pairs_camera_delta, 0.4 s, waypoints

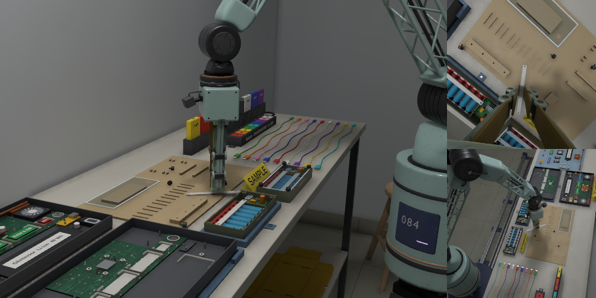R -16 78 1303, -2 96 28, -17 -28 95, 18. Base. Camera 1299, 2 -96 -28

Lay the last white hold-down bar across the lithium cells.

position x=+0 y=+13 z=+4 rotation rx=-0.1 ry=-0.2 rz=-0.2 | base forward=+0 left=+0 turn_left=+0.0
